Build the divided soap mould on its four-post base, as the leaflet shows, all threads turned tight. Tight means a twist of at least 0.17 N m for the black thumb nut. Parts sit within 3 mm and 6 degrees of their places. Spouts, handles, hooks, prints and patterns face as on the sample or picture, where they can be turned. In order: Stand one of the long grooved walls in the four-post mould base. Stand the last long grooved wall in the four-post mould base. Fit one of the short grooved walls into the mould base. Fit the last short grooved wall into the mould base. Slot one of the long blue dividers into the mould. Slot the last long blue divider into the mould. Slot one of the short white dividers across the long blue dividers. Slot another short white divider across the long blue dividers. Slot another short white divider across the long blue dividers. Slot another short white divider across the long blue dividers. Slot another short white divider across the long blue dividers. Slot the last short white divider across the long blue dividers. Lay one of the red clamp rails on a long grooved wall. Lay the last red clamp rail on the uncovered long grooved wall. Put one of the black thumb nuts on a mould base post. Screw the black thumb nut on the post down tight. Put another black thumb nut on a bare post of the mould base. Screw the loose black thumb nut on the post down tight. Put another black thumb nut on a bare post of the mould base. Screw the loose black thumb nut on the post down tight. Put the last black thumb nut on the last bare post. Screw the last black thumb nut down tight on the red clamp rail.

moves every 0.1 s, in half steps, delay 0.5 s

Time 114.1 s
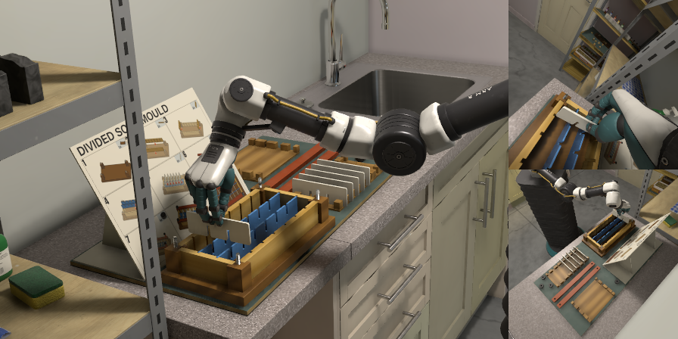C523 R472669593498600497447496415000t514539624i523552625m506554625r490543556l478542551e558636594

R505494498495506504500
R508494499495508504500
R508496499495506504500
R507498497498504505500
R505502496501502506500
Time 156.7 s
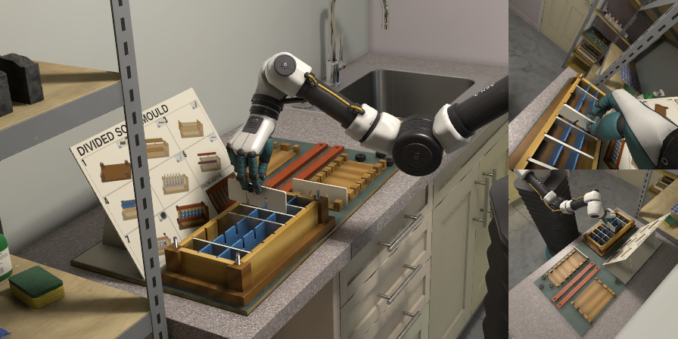C523 R489666617498600497445496417000t515541624i523555626m506555625r490543556l478541551e571647617

hold
hold
hold
R505496498498498501500
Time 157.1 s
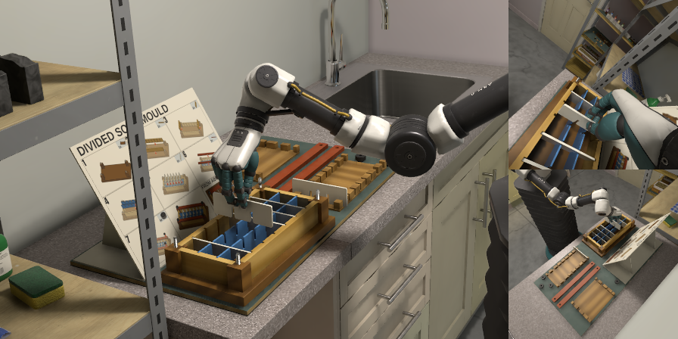C523 R483668611498600497446496416000t515541624i523555626m506555625r490543556l478541551e566644609

hold
R508498499499498503500
R507502497502500505500t501516494i498490496
R505508496
R502510495502500504500
R503510497
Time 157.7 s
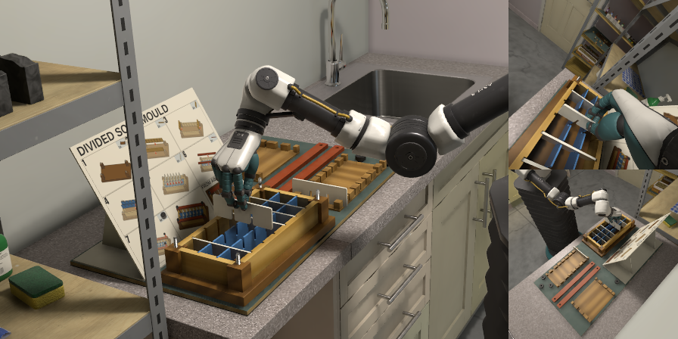C523 R484670611498600496447496416000t515541624i523555626m506555625r490543556l478541551e566644609

R502508499
R502502499500502500500
R502500499499502498500
R501500497499500498500
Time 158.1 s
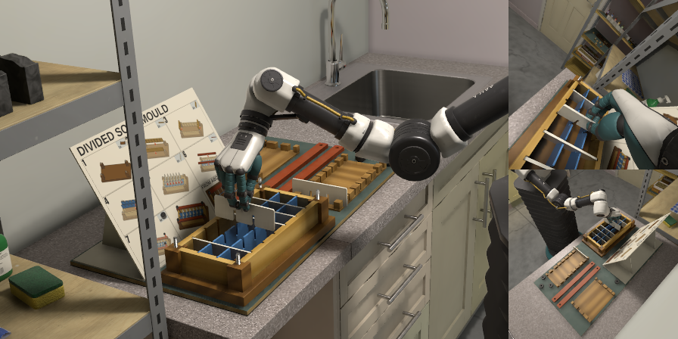C523 R484671611496600497447495415000t514541624i523555625m506555625r490543556l478541551e568646609

R498500496498496496500
R498500496498496496500
R500502500498500495500
hold
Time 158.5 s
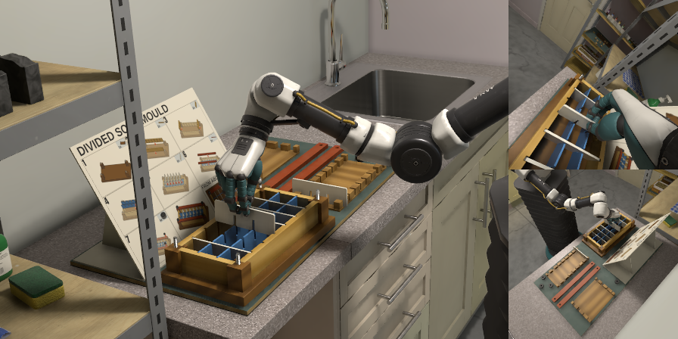C523 R484673611495600497447495415000t514541624i523555625m506555625r490543556l478541551e569647609

R502500499
R501496497
hold
hold
